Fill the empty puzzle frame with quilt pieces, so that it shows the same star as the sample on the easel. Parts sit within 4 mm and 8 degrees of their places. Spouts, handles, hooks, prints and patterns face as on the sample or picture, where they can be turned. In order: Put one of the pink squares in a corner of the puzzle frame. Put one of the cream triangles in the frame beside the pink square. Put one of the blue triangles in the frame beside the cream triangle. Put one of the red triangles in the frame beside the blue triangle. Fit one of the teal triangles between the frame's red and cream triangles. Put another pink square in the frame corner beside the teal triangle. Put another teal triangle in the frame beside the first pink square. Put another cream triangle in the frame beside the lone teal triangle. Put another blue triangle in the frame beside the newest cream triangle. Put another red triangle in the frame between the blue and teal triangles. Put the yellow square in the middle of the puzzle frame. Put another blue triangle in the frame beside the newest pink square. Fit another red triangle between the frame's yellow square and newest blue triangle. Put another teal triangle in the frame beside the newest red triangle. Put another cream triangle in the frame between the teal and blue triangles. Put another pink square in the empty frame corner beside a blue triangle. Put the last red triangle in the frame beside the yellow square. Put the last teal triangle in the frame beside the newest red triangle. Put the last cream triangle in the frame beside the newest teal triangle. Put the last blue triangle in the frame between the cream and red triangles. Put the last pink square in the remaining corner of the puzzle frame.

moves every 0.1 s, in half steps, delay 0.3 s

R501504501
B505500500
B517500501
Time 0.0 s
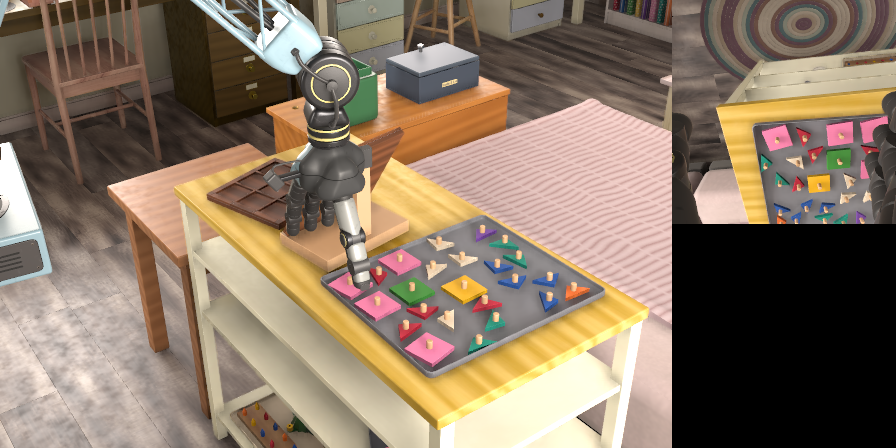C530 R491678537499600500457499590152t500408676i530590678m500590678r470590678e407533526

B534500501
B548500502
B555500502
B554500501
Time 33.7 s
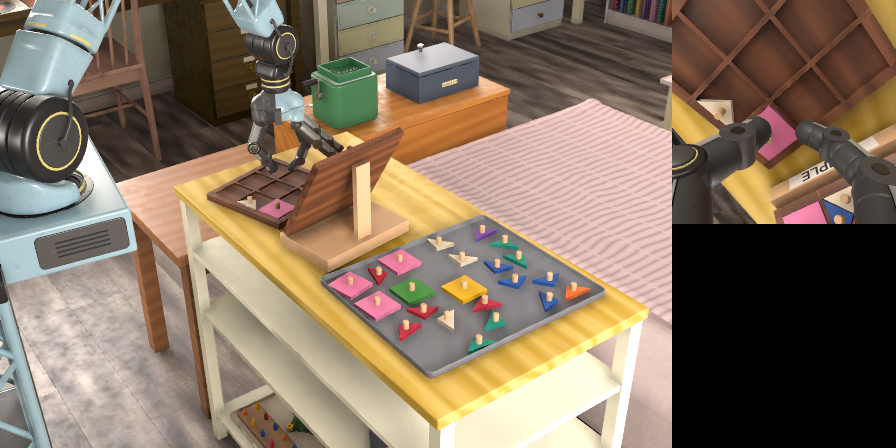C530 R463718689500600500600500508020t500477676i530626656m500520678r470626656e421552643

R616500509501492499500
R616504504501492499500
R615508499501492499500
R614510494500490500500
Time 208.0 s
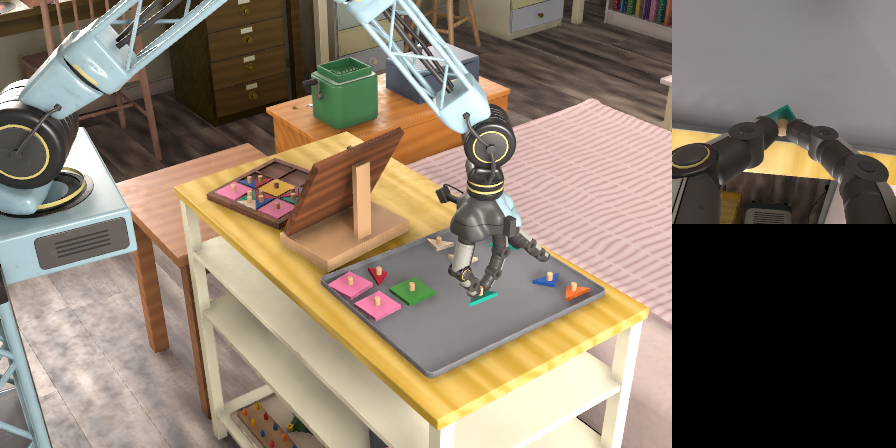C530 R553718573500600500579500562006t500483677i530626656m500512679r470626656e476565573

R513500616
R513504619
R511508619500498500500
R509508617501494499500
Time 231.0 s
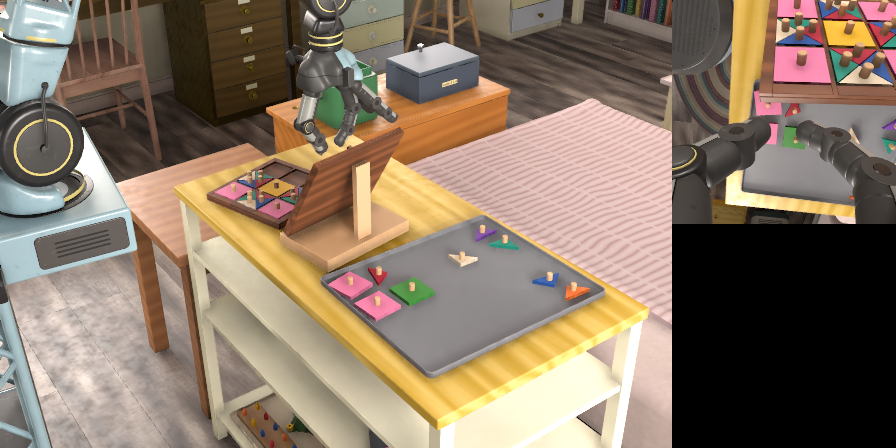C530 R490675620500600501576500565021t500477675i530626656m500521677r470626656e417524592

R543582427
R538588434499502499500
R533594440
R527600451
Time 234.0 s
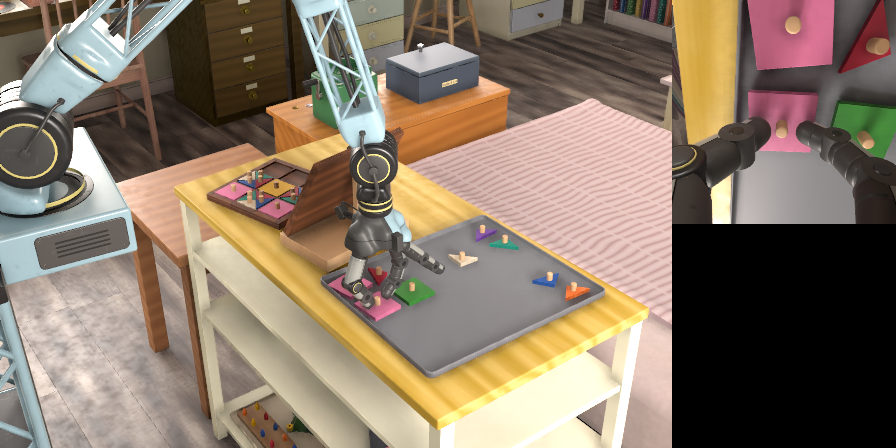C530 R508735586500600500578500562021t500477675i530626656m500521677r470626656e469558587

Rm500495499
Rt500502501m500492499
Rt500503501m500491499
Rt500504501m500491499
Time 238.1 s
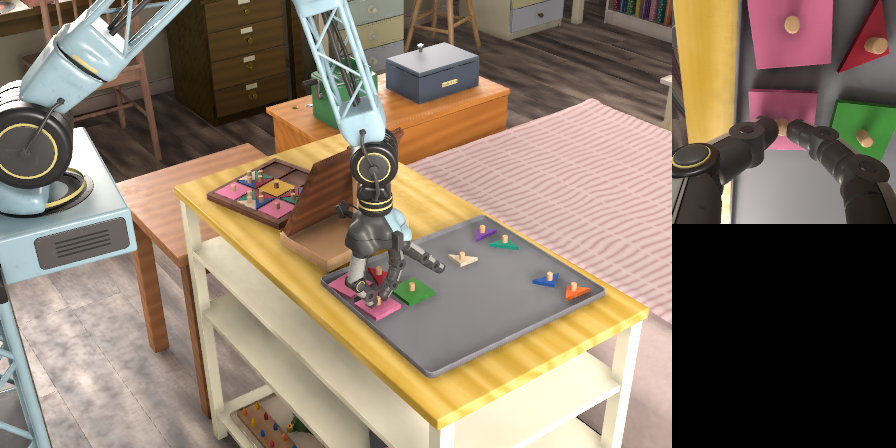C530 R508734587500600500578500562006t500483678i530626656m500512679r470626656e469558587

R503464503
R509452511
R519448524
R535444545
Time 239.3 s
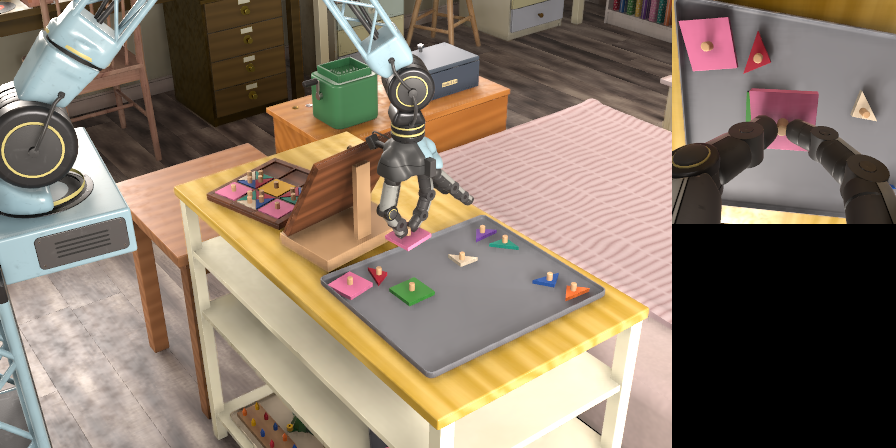C530 R525710610500600500578500563006t500482678i530626656m500511679r470626656e457550599

R561492598500496500500
R553502601501496499500e506532548
R547508604501494499500
R534516608501494499500
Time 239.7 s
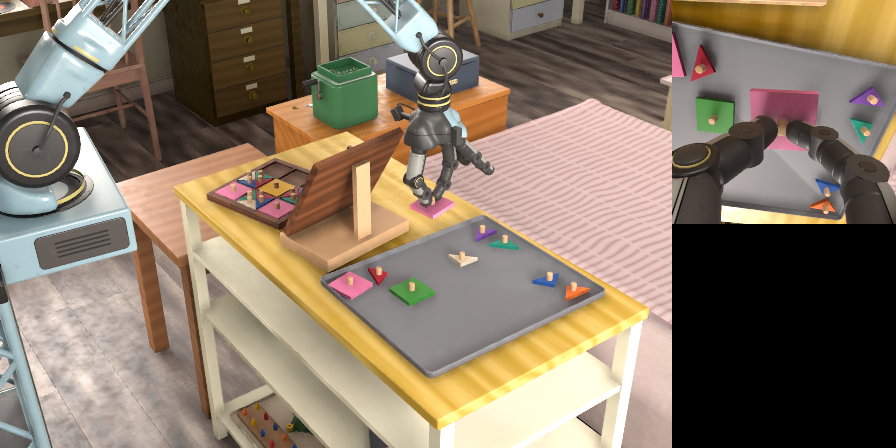C530 R538705629500600499576501565006t500482678i530626656m500511679r470626656e459556607

R522522610501494499500
R508526610
R493528610501496499500
R479530608500494500500
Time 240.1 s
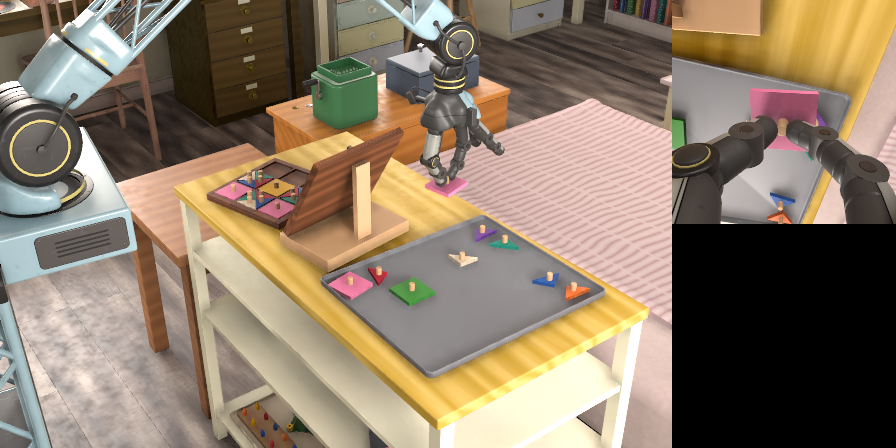C530 R546706651499600500573501568006t500482678i530626656m500511679r470626656e463566618

R466530604500494500500
R452528596501496499500
R436526589501496499500
R422522575500494500500
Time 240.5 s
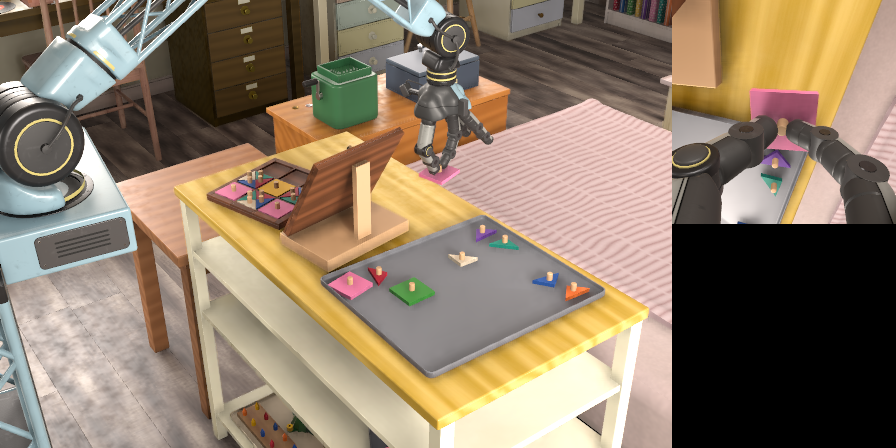C530 R543712673499600499571501571006t500482678i530626656m500511679r470626656e463575630

R412518565500494500500
R402516550
R396516539501496501500
R393518530501496501500e435456521
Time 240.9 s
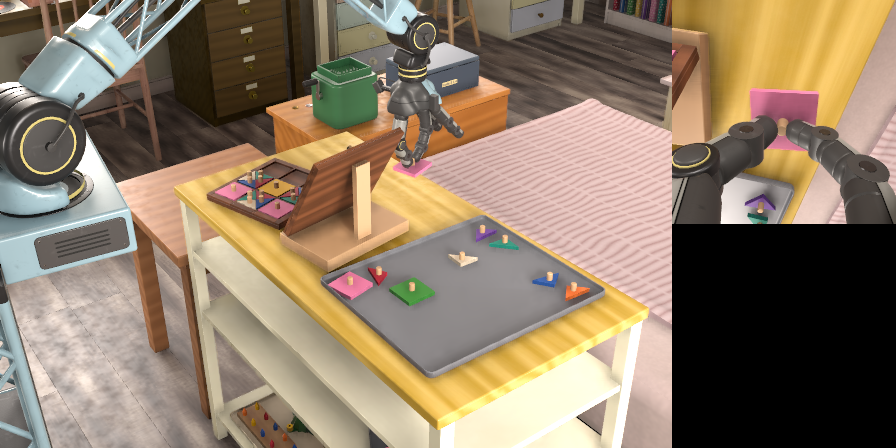C530 R529716690500600499568501573006t500482678i530626656m500511679r470626656e456578639

R394518526500496500500
R394520520
R397520517
R408524511
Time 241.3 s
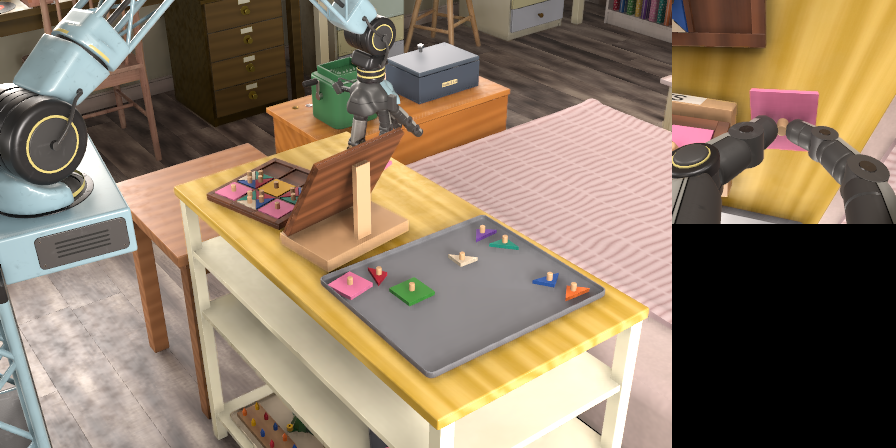C530 R507719698500600500566500575006t500482678i530626656m500511679r470626656e446572645

R422522511500498503500
R442524508
R462522505
R479518502
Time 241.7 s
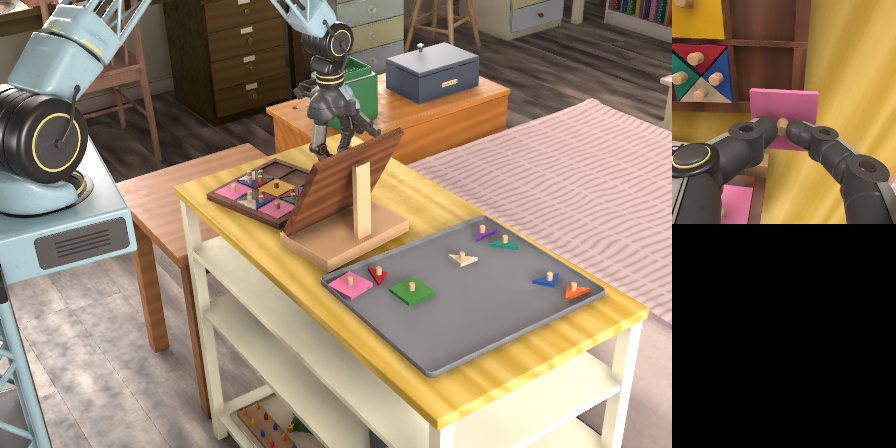C530 R486723701501600500566500575006t500482678i530626656m500511679r470626656e434567649

R493512502
hold
hold
hold
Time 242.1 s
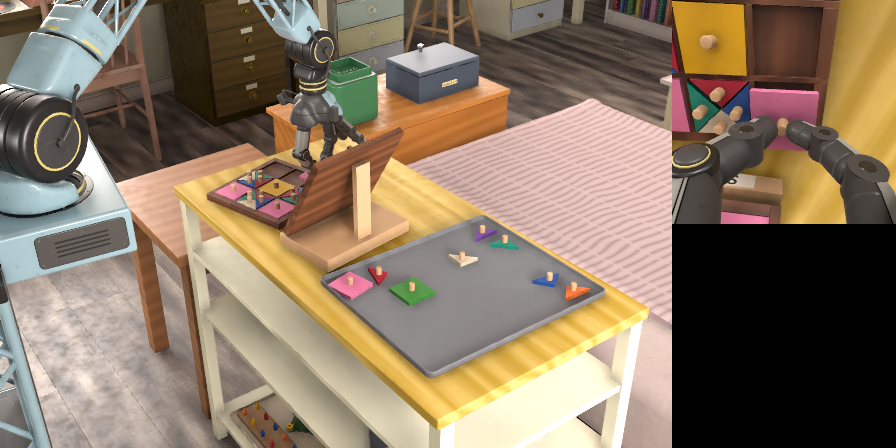C530 R479726702500600500565500576006t500482678i530626656m500511679r470626656e431566651

R501510501497502494500
R500518503493502490500
R499522504493502490500
R501520504496500493500
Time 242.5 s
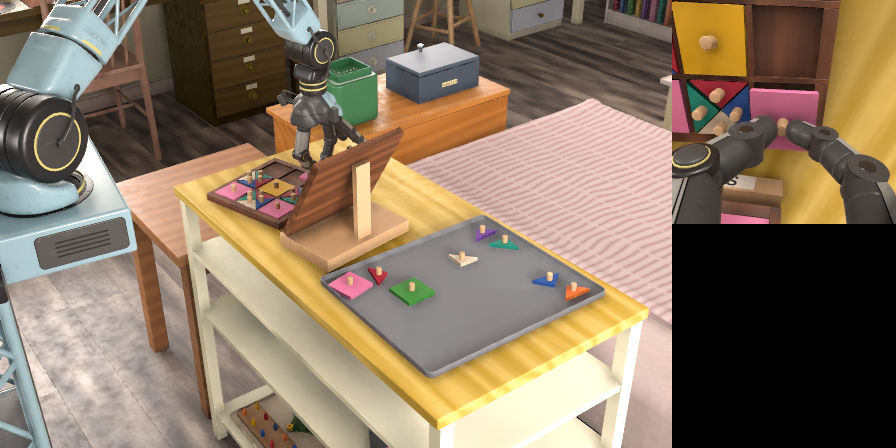C530 R479726702500600500565500576006t500482678i530626656m500511679r470626656e431567651

R503516500
R500516500499500499500
R499514501
R499510501
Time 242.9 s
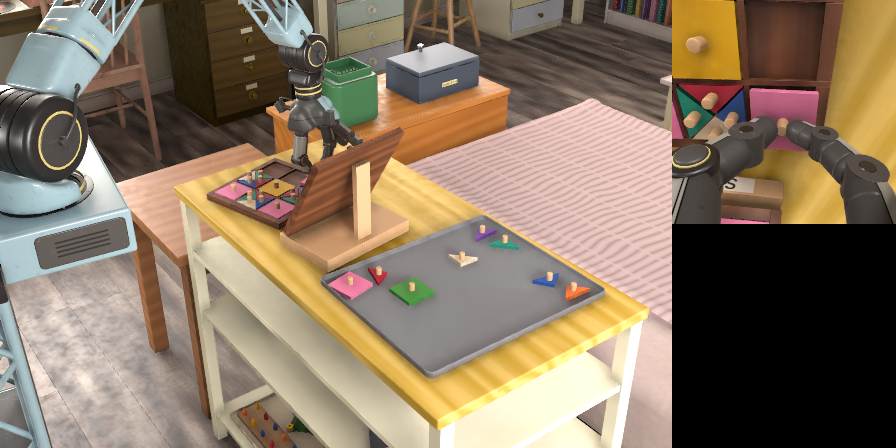C530 R479730702506600496566499575006t500482678i530626656m500511679r470626656e426569657

R500506500500500506500
R503508500500500511500
R508510500502500513500
R508508500504500510500
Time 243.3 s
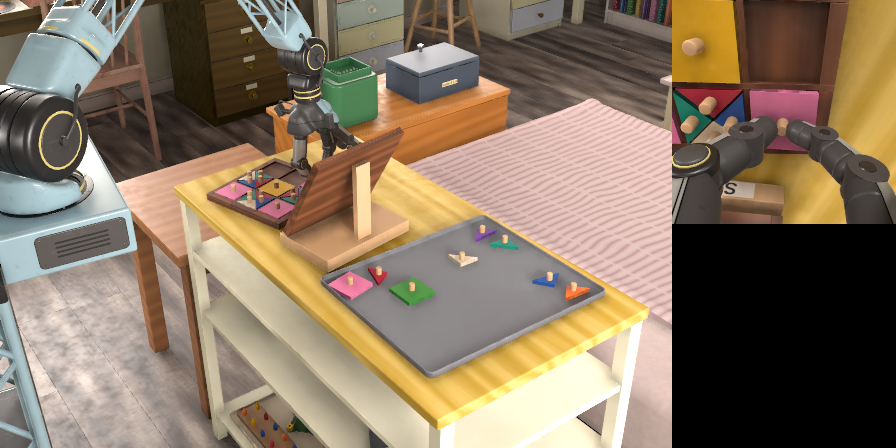C530 R478732702506600495566500575006t500482678i530626656m500511679r470626656e426571658

R504504499507500504500
R501504499507500498500
hold
hold
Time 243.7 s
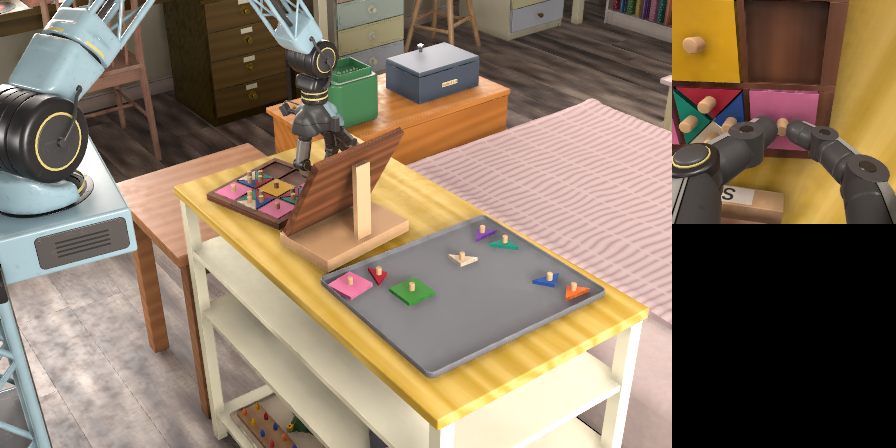C530 R479733702499600497566503575006t500482678i530626656m500511679r470626656e432572655

hold
hold
hold
Rt500487499m500507499
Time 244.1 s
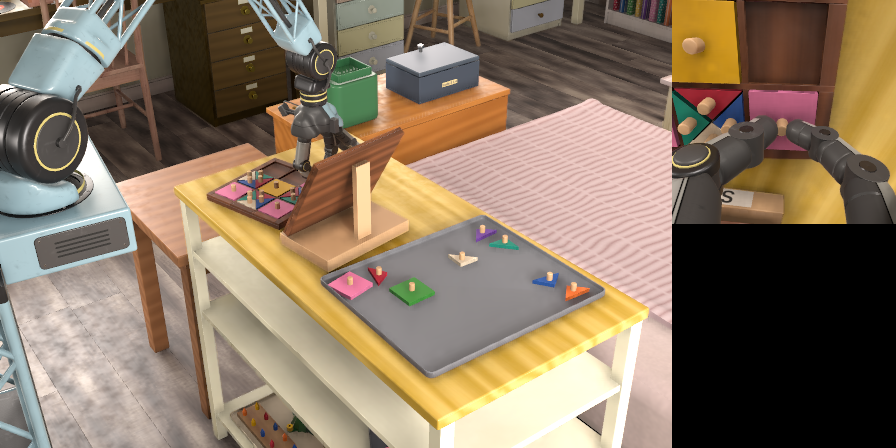C530 R479733702500600500566500575006t500482678i530626656m500511679r470626656e433571654

Rt500491497
Rt500491496m500507499
Rt500494499m500508501
Rt500499500m500504500
Rt500503501
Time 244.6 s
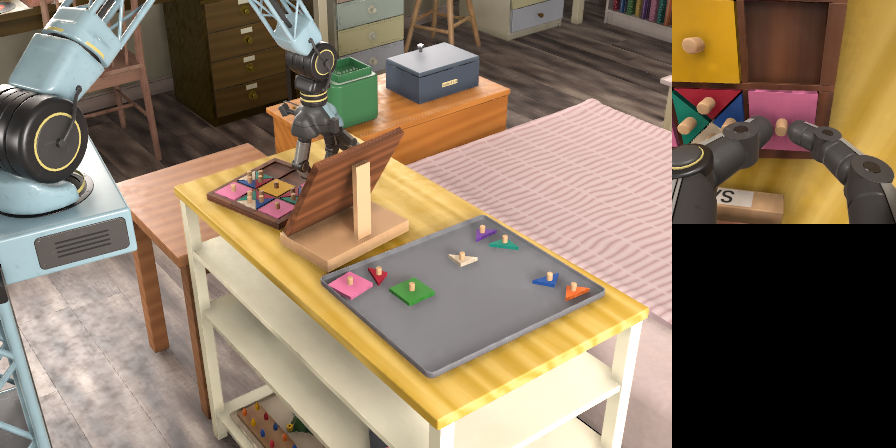C530 R479733702500600500566500575016t500476677i530626656m500515678r470626656e433571654

Rt500505500
Rt500504500
hold
hold
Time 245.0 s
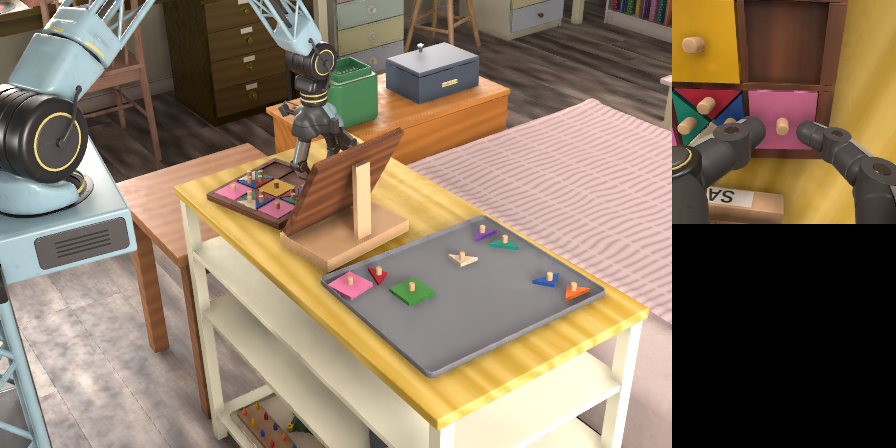C530 R479733702500600500566500575025t500473676i530626656m500521678r470626656e433571654

R501500501t500501500
R501494501
R501482501
R506472500
R513468498
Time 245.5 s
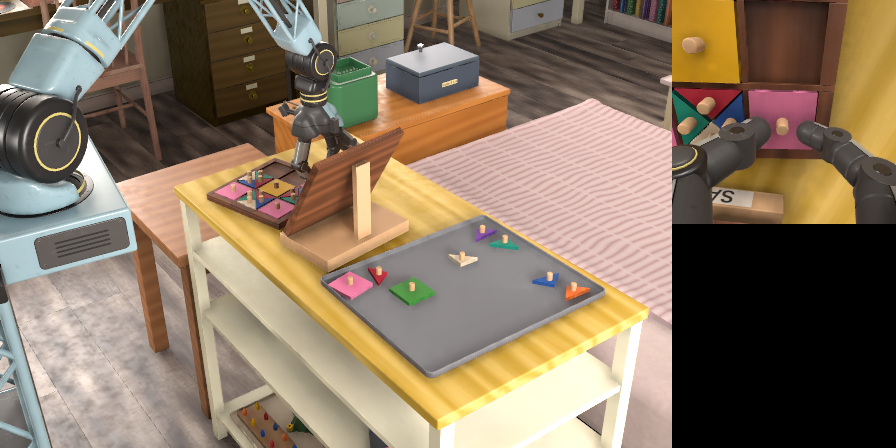C530 R479733702500600500566500575021t500477676i530626656m500521678r470626656e433571654

R525468497
R549468492500502500500
R573470487500504500500
R594474483500510500500
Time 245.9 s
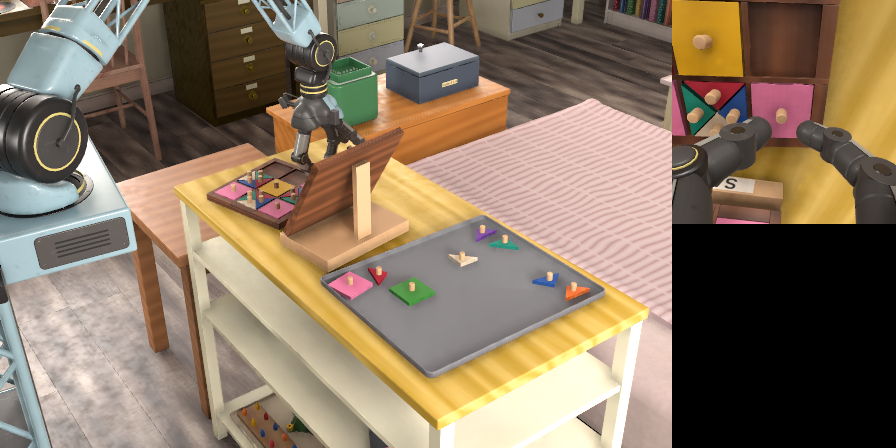C530 R480727702500600500566500575021t500477676i530626656m500521678r470626656e432567652

R606478480500518500500
R609484477500526500500
R611488474500532500500
R611494468500536500500
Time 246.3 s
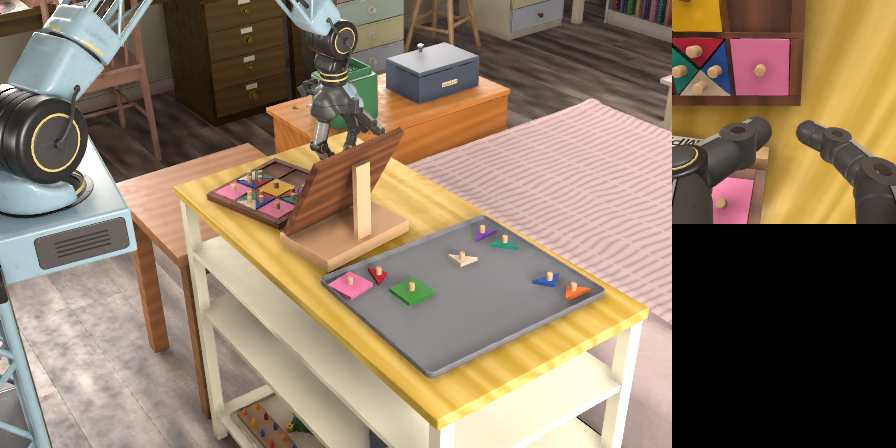C530 R493720699500600500569500573021t500477676i530626656m500521678r470626656e437567648

R608500463500538500500e534522488
R605506454501538499500e532520487
R599512446501540499500
R591514432501542499500
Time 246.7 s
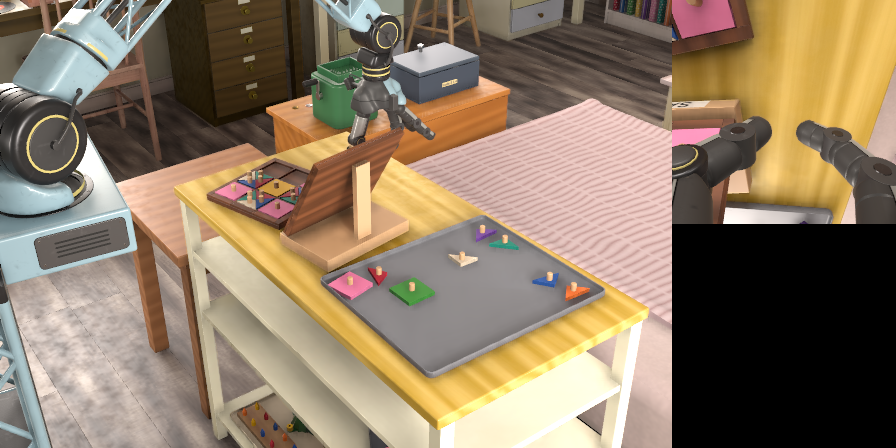C530 R515717694500600499583501556021t500477676i530626656m500521678r470626656e446572645

R581516422501542499500
R565516410500540500500
R549516400500540500500
R531510393500540500500
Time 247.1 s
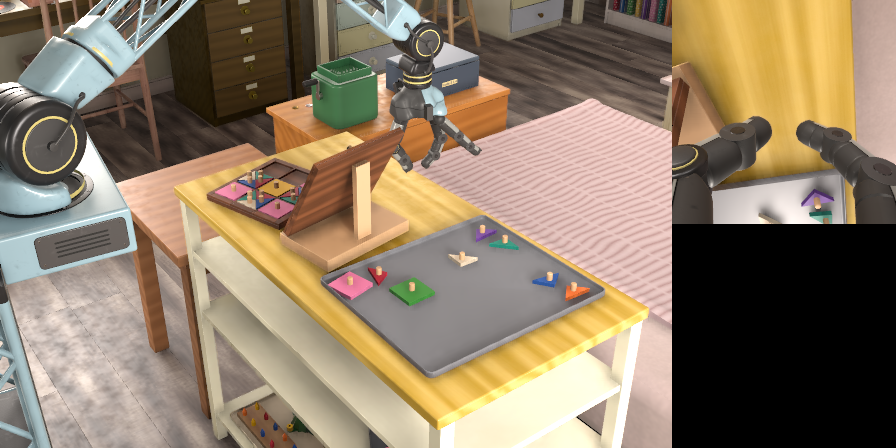C530 R536718683500600500595500530021t500477676i530626656m500521678r470626656e456580642

R512506389500540500500
R494502391500536500500
R476504393500534500500e481444468
R456502399499528499500
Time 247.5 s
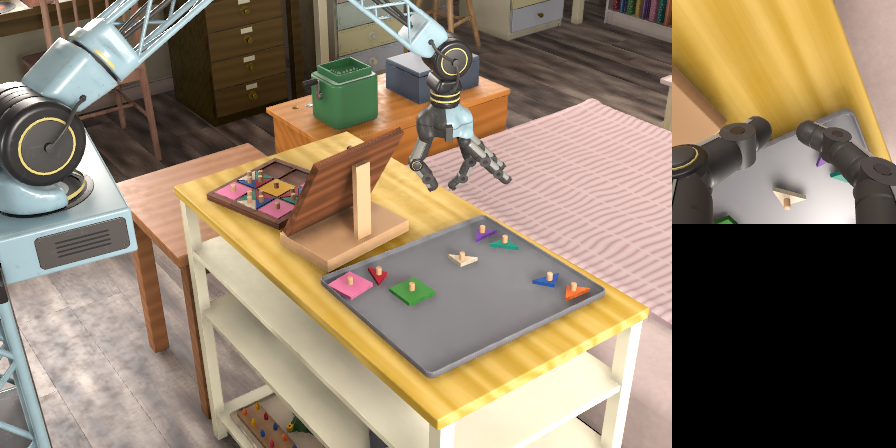C530 R546720662499600500600501501021t500477676i530626656m500521678r470626656e462580635

R442506405499522499500
R431510414499514501500
R425514419499508501500
R421518429
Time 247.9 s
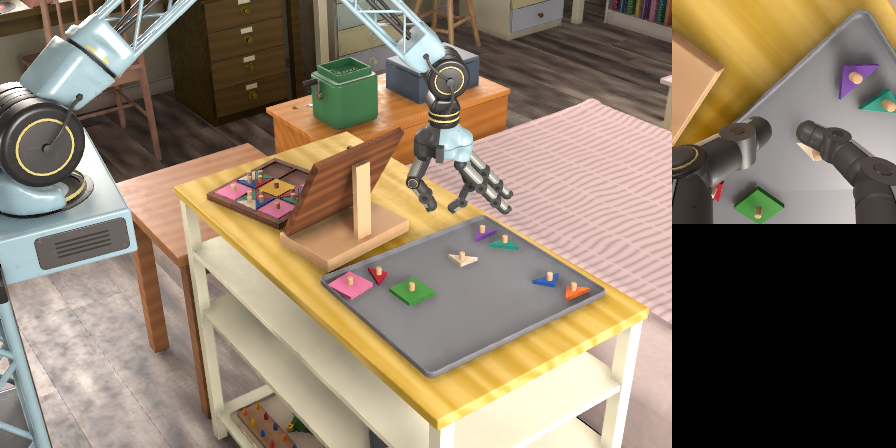C530 R542720640500600500597500476021t500477676i530626656m500521678r470626656e461572628

R418520435
R425524442
R437524453
R454524467
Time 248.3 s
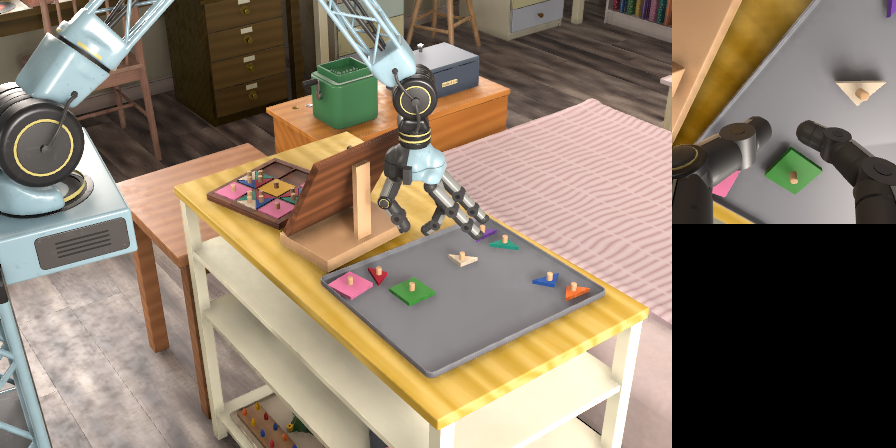C530 R526722623501600500595499469021t500477676i530626656m500521678r470626656e457562621

R468522478
R484518490
R494514497
hold
